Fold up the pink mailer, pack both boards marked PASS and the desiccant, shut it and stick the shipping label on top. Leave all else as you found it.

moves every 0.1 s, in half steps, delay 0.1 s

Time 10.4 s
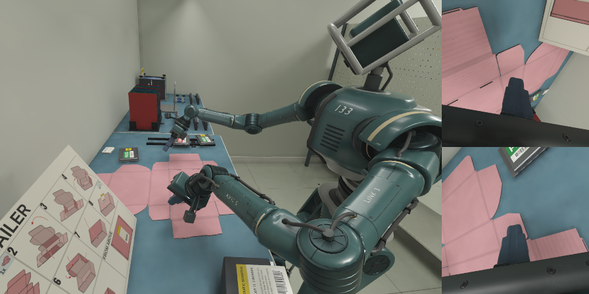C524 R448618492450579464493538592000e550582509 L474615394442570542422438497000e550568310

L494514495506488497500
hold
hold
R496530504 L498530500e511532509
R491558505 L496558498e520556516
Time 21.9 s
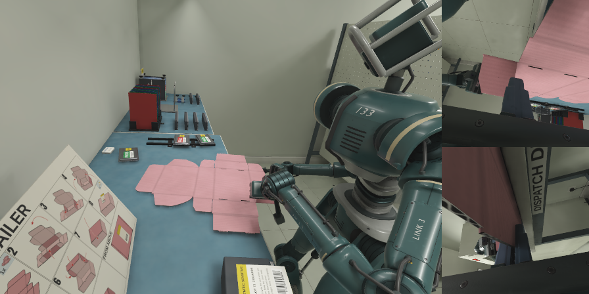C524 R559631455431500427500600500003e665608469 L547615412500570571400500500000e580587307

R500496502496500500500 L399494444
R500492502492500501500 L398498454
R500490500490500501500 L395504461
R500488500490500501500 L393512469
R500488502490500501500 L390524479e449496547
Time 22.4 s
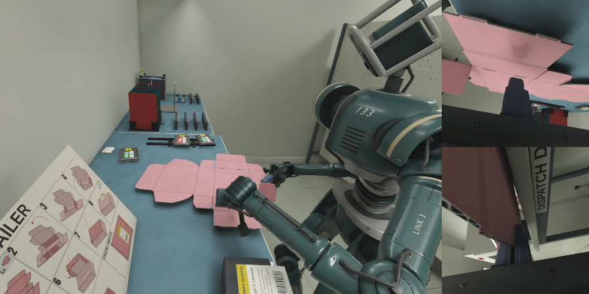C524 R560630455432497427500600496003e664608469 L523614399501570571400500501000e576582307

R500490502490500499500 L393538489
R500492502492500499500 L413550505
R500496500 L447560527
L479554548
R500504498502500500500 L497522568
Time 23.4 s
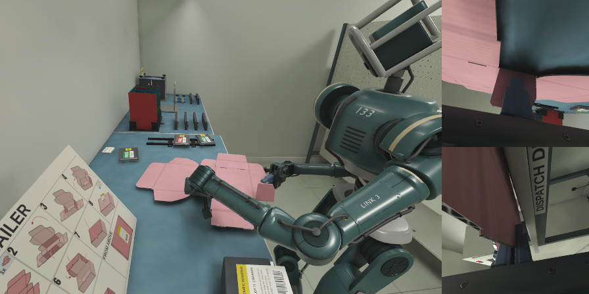C524 R559630456430502428505600498003e665608469 L499620423501570571400500501000e558583334

R494476497502494440500 L501546574
R490472495499494434500e486500579 L500548544
R488474495497494429500e460514580 L500530518
R488480495498496440500 L500510504
R494490497497496466500
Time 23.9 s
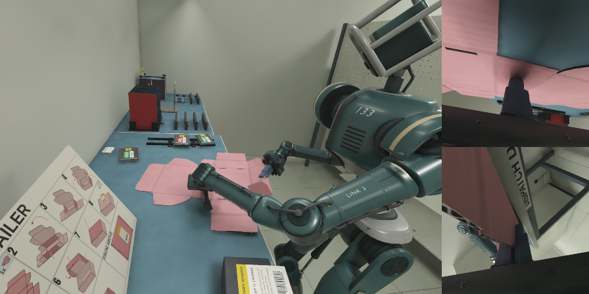C524 R557623455442539428556583499003e665606485 L499627436500570571400500500000e556585348

R498500498497496486500
hold
R500502498
hold
R498498498497496488500 L501494494502500500540
R490490495498494464500 L500464480510500501540
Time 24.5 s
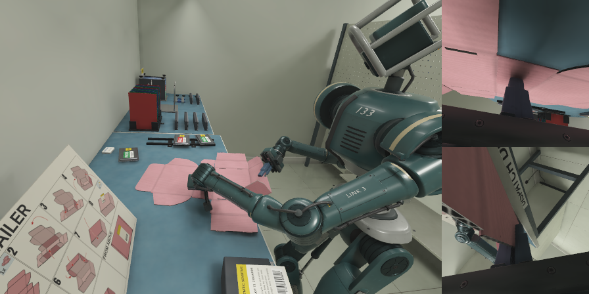C524 R556623456446544428563577499003e661608490 L499627436500570571400500500000e556585348

R482482496498496443500 L500440462522500500540
R476482498499498434500 L500444442536500500540
R474488499499498432500 L499466428544500498540
R472490499499498434500e367510539 L498486419548500499540
R474492497498498438500e379504520 L495500431544500500540
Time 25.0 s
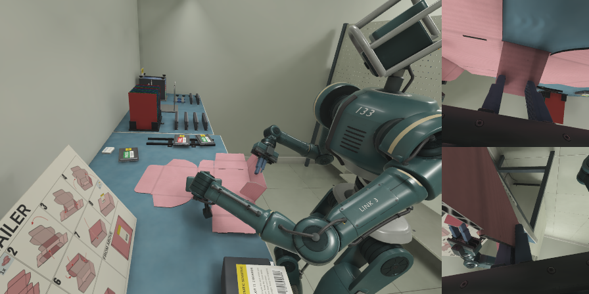C524 R552619455468561428588547500003e637612504 L499617427500555583400500500032e562589336

R478494498497500447500e404498514 L496506457528500501540
R484498498498500462500e432490519 L498506482514500499534
R494500499498500480500e466490515 L500504496
R498500500
L500500500500500500500
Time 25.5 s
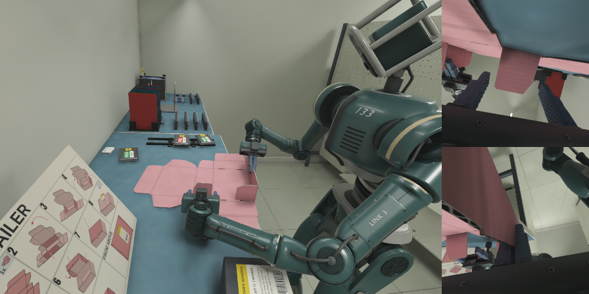C524 R547618455498569427600503500003e616611509 L498617415500531595400500500081e568595333

L499502510
L499508530
L503514553
L506516565
L514512560
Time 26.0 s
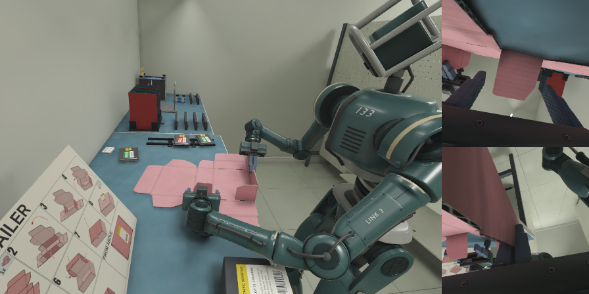C524 R547618455498569427600503499003e616611509 L499619421500531595400500500088e567596337

L529496535502500500500
L543478510506500501500
L550468501508500501500e530512459
L554466501508500499500
L558470502510502499500
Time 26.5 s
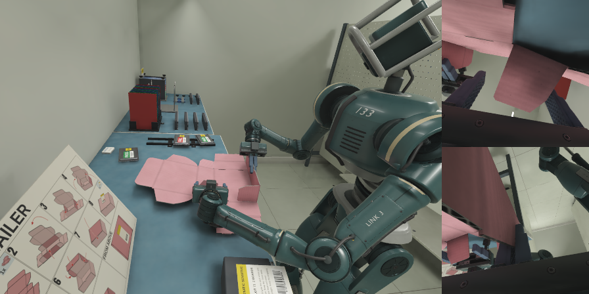C524 R548618455501568427600501502003e615611510 L506616429499528596400499499089e571599336

L562476502510502499500
L564486502510502499500
L564496502510504497500
L564506500510504497500
L554512501506502497500
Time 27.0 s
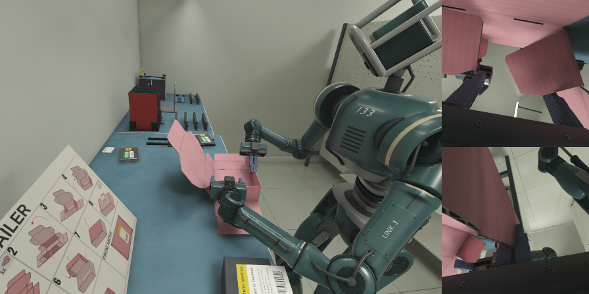C524 R548618455502569428600501503003e615610510 L520610429499519598400498499089e580603329

L532514499
L514512499500502496500
hold
hold
L504510500498502498488
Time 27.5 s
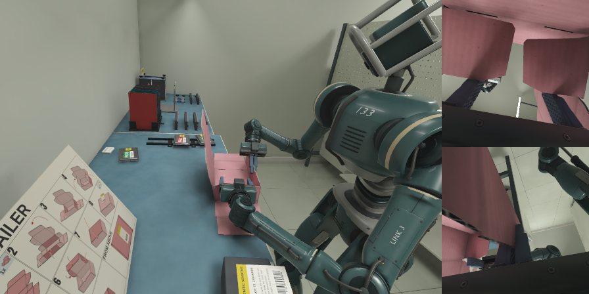C524 R548619455502569428600501503003e615610510 L527610429499515599400499500088e586605327

L506510501
L506510503
hold
L504510502
L506514503
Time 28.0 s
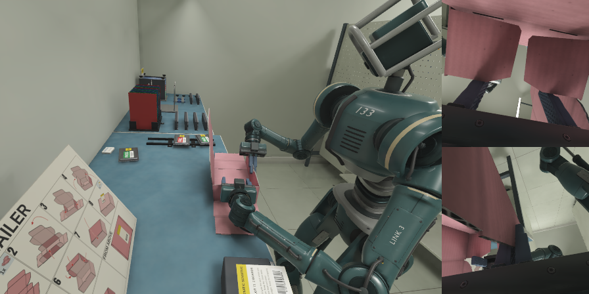C524 R547619455500569428600501501003e615610510 L527610429500515599400500500076e586605327

L506516503
hold
hold
R496492502496504500511
L504516500
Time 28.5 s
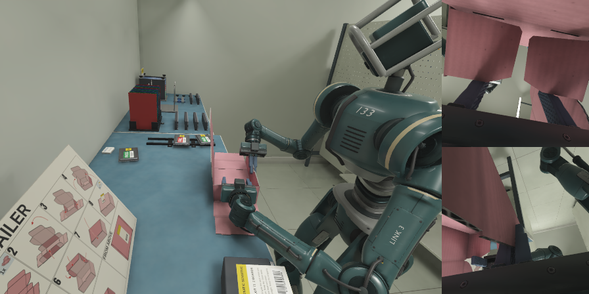C524 R547619455500570428600502502003e615610510 L527611430500514599400499500076e586606327

R496492504 L504518500
R497492508
R499470532498502502500e502476540
R500452558497498506500e502464559
R506462565496482522500 L500518498
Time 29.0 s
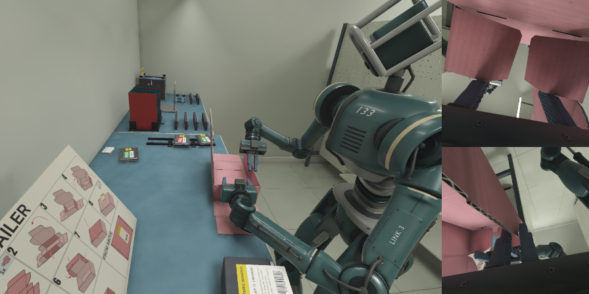C524 R547615458499568427600502500014e615608513 L528611430500514599400499500076e586606327

R511484555494468540500
R511496551493460550500e537474534
R511498551493460550500e533472533
R511498553493460550500
R513500550493460550500e524484517
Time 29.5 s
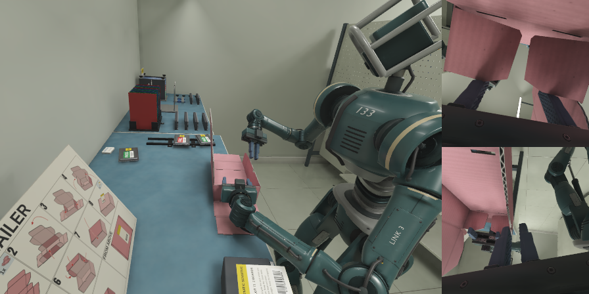C524 R550609474497564423590535525014e622601523 L528611430500514599400499500076e586606327

R511500549495460552500e524478523
R511502551495460552500e518480518
R511506551493460552500e516476522
R509510549493458550500e513468527
R508520545495458550500e508472523
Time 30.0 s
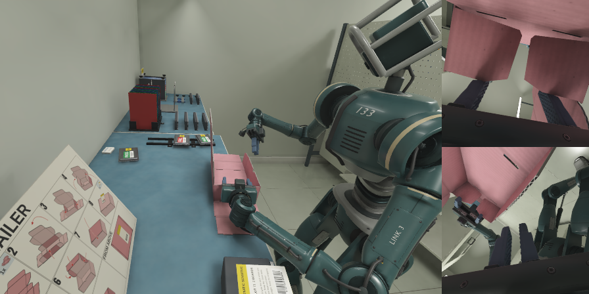C524 R553610487498558419551571549014e628596528 L528611430500514599400499500076e586606327

R504530539495460550500e502480516
R489546531494466544500e487488511
R476554522497474534500e472502501
R479538510498486518500e476506496
Re490504497
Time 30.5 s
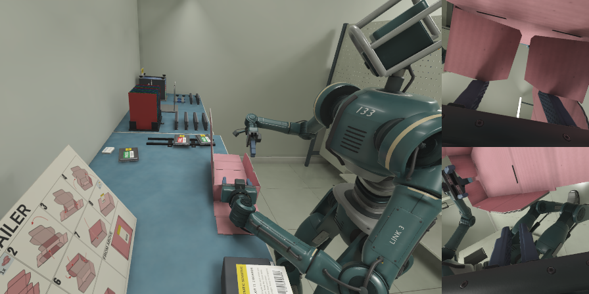C524 R552619497503554416502584554014e626592532 L528611430500514599400499500076e586606327

hold
hold
R453502505502496500500
R409504505500492500500e396494498
R396502475500494500500e390494491
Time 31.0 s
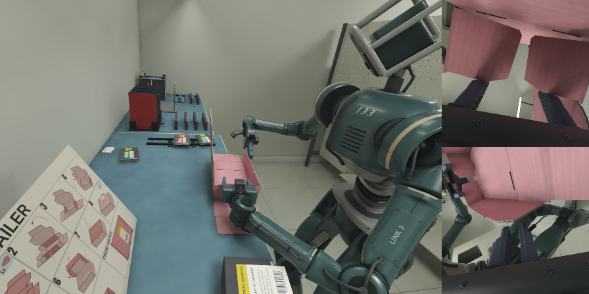C524 R551621497503554416498584554014e621593531 L528611430500514599400499500076e586606327

R415502441
R455500411
R492500401
R527500416
R544500442
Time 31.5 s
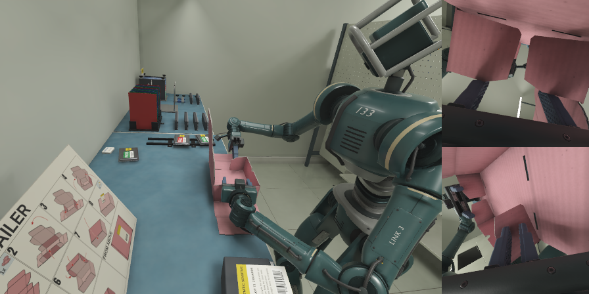C524 R532621482506555417496584555014e604595526 L528611430500514599400499500076e586606327

R540500466
R526500484
R513500495
R498500504
R462498522
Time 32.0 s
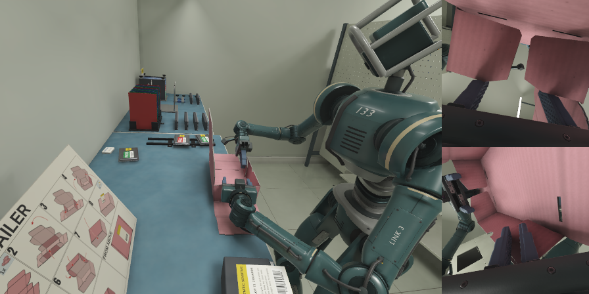C524 R540621473505555416496584555014e612597526 L528611430500514599400499500076e586606327

R427496547
R420498574500506504500
R430502593499514510500
R439504602498524516500
R435504602500532520500
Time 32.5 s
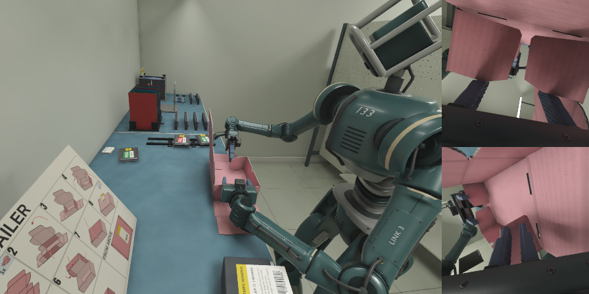C524 R525620488500554416496584554014e600594526 L528611430500514599400499500076e586606327

R417504586500538522500
R399504562500536522500
R389506525501524514500
R395506489501512506500
R441504450
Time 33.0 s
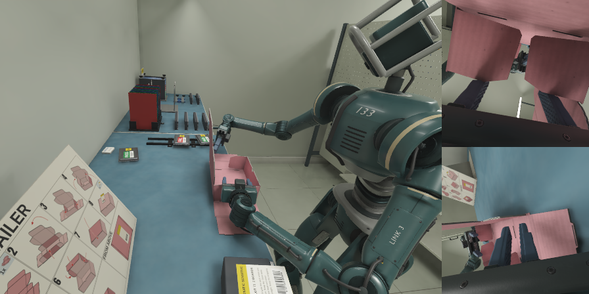C524 R503621507469550419496584554014e591592524 L528611430500514599400499500076e586606327

R499504430
R557500449
R591494473
R593492459e606520529
R572494427e581518512
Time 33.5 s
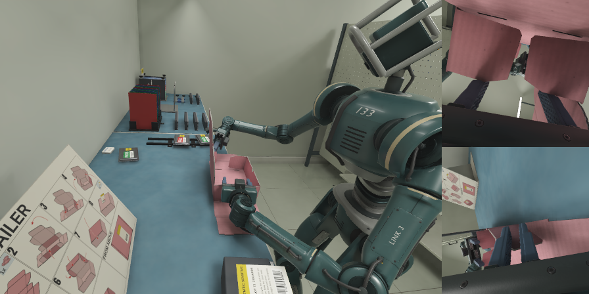C524 R503621495467551421496584555014e598597523 L528611430500514599400499500076e586606327

R528498402e531520487
R490502398498498500500
R464504420
R459506452 L500518498
R470504479
